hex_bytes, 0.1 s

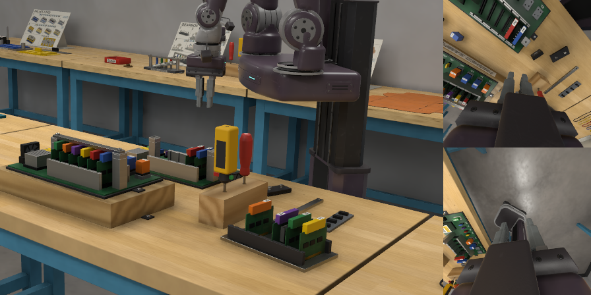R -26 287 2372, 0 100 -1, 60 1 80, 40. L -32 316 1743, -1 100 1, 98 1 -17, 16. Base. Camera 1415, 1 24 97, 100 -4 0

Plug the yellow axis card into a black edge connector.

80080080080080080093B7048527A88038046B7D4C800800800
